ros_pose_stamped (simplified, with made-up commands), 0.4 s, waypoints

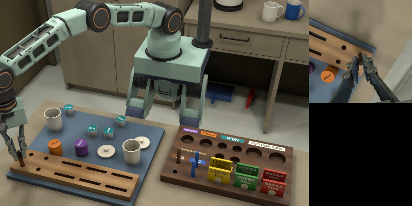R 658 -284 96, 1 1 -100, 64 -77 0, 11. Base. Camera 1372 365 965, -76 -23 -61, -29 96 0
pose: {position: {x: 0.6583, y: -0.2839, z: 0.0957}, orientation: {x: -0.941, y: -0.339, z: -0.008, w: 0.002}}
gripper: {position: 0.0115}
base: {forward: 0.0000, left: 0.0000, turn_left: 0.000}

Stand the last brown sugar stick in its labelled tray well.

pose: {position: {x: 0.6585, y: -0.2838, z: 0.1001}, orientation: {x: -0.939, y: -0.343, z: -0.005, w: 0.004}}
gripper: {position: 0.0090}
base: {forward: -0.0006, left: -0.0003, turn_left: 0.000}
